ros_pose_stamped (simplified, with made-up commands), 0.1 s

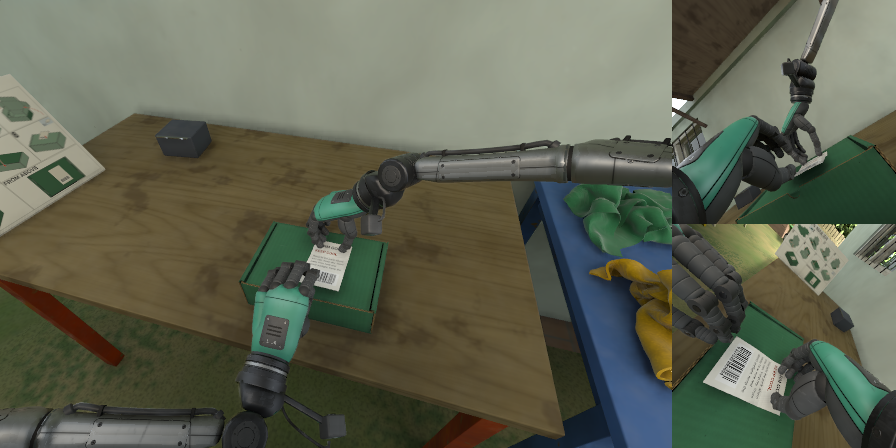R 524 8 874, 1 3 -100, 34 94 3, 30, tips 15 24 124, 21 69 125, 4 70 126, -12 70 121, -27 72 109. L 412 42 901, 86 -21 -47, -46 10 -88, 17, tips 15 -31 124, 21 -63 125, 4 -63 126, -13 -64 122, -27 -66 109. Base. Head 0 40. Camera 123 0 1333, 71 0 -71, 0 -100 0
right_pose: {position: {x: 0.5240, y: 0.0083, z: 0.8743}, orientation: {x: 0.174, y: 0.985, z: 0.016, w: 0.004}}
right_gripper: {position: 0.0300}
right_thumb: {thumb_x: 0.0147, thumb_y: 0.0243, thumb_z: 0.1241}
right_index: {index_x: 0.0209, index_y: 0.0688, index_z: 0.1252}
right_middle: {middle_x: 0.0039, middle_y: 0.0697, middle_z: 0.1255}
right_ring: {ring_x: -0.0123, ring_y: 0.0697, ring_z: 0.1214}
right_little: {little_x: -0.0274, little_y: 0.0721, little_z: 0.1091}
left_pose: {position: {x: 0.4121, y: 0.0422, z: 0.9012}, orientation: {x: -0.532, y: 0.673, z: -0.405, w: 0.315}}
left_gripper: {position: 0.0172}
left_thumb: {thumb_x: 0.0149, thumb_y: -0.0308, thumb_z: 0.1243}
left_index: {index_x: 0.0213, index_y: -0.0628, index_z: 0.1252}
left_middle: {middle_x: 0.0043, middle_y: -0.0632, middle_z: 0.1256}
left_ring: {ring_x: -0.0128, ring_y: -0.0639, ring_z: 0.1218}
left_little: {little_x: -0.0272, little_y: -0.0662, little_z: 0.1093}
base: {forward: 0.0000, left: 0.0000, turn_left: 0.000}
head: {pan: -0.001, tilt: 0.697}

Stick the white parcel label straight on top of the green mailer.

right_pose: {position: {x: 0.5242, y: 0.0075, z: 0.8678}, orientation: {x: 0.173, y: 0.985, z: 0.018, w: 0.004}}
right_gripper: {position: 0.0298}
right_thumb: {thumb_x: 0.0127, thumb_y: 0.0244, thumb_z: 0.1243}
right_index: {index_x: 0.0209, index_y: 0.0690, index_z: 0.1252}
right_middle: {middle_x: 0.0039, middle_y: 0.0699, middle_z: 0.1250}
right_ring: {ring_x: -0.0124, ring_y: 0.0702, ring_z: 0.1214}
right_little: {little_x: -0.0274, little_y: 0.0715, little_z: 0.1091}
left_pose: {position: {x: 0.4073, y: 0.0559, z: 0.9038}, orientation: {x: -0.533, y: 0.673, z: -0.405, w: 0.315}}
left_gripper: {position: 0.0176}
left_thumb: {thumb_x: 0.0146, thumb_y: -0.0306, thumb_z: 0.1244}
left_middle: {middle_x: 0.0043, middle_y: -0.0631, middle_z: 0.1257}
left_ring: {ring_x: -0.0123, ring_y: -0.0634, ring_z: 0.1217}
left_little: {little_x: -0.0272, little_y: -0.0663, little_z: 0.1093}
base: {forward: 0.0001, left: 0.0001, turn_left: 0.000}
head: {pan: 0.001, tilt: 0.698}
